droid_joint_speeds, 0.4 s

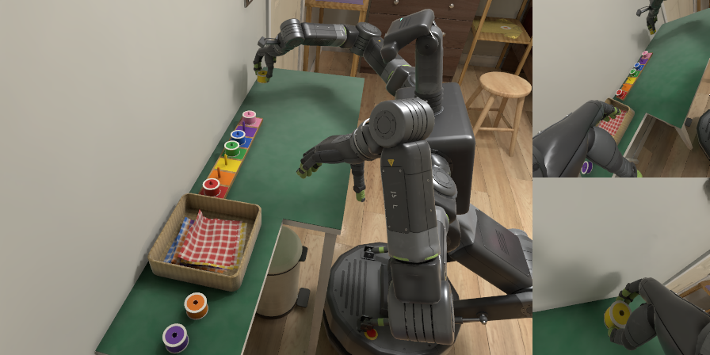R joints 121 59 -89 99 60 -91 82, 604 -370 931, 14 4 -99, 72 -69 7, 41, tips 15 18 124, 24 73 125, 6 74 125, -10 43 56, -22 41 51. L joints 127 84 -43 118 123 -110 21, 287 335 1083, 0 0 -100, -86 52 0, 96, tips 15 12 123, 21 -106 124, 4 -106 125, -13 -107 122, -28 -104 102. Torso joints 131. Base. Camera 290 914 1598, 17 -73 -67, -97 -23 -1

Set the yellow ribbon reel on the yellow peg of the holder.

[0.03, -0.24, -0.01, 0.19, 0.09, 0.00, 0.11, 0.73, 0.000, 0.000, 0.000, 0.000, 0.000, 0.000, 0.000, 0.000, 0.000, 0.000, 0.000, 0.000, 0.000, 0.000, 0.000, 0.00, 0.00, 0.00, 0.00, 0.00, -0.01, 0.00, 0.00, 0.000, 0.000, 0.000, 0.000, 0.000, 0.000, 0.000, 0.000, 0.000, 0.000, 0.000, 0.000, 0.000, 0.000, 0.000, -0.001, 0.000, 0.000, 0.000]
